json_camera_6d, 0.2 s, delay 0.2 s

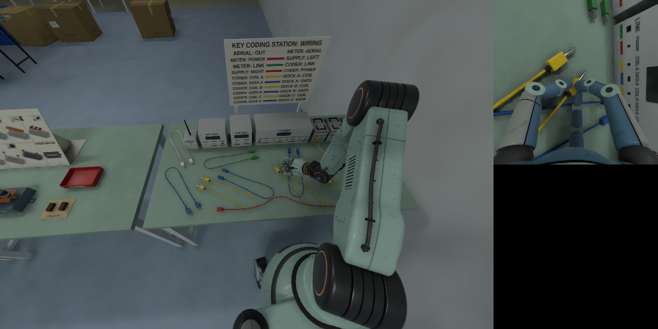R 207 3 900, -47 -11 87, 46 -88 14, 8, tips 0 -14 145, 6 3 143, -13 10 146. Base. Head -11 56. Camera 767, 0 -55 -83
{"arm": {"position": [0.207, 0.003, 0.900], "rotation": [-0.750, -0.470, -0.465, 0.461, -0.876, 0.142], "gripper": 0.008, "thumb": [0.000, -0.014, 0.145], "index": [0.006, 0.003, 0.143], "middle": [-0.013, 0.010, 0.146]}, "base": [0.000, 0.000, 0.000], "head": [-0.196, 0.983]}

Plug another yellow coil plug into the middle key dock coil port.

{"arm": {"position": [0.207, 0.004, 0.902], "rotation": [-0.751, -0.470, -0.464, 0.460, -0.876, 0.142], "gripper": 0.000, "thumb": [0.000, -0.001, 0.138], "index": [-0.008, -0.005, 0.134], "middle": [0.005, -0.003, 0.134]}, "base": [0.000, 0.000, 0.000], "head": [-0.196, 0.983]}
